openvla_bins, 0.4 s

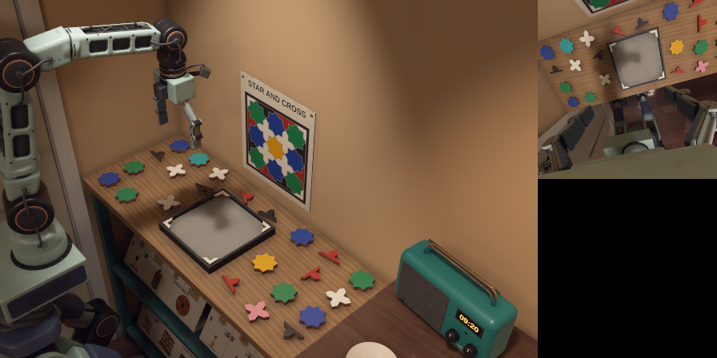R -232 -114 1620, 0 79 62, 65 47 -59, 138. Base. Camera 1241, 0 -78 -62

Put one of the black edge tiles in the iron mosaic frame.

128 128 128 128 128 128 255 130 142 132
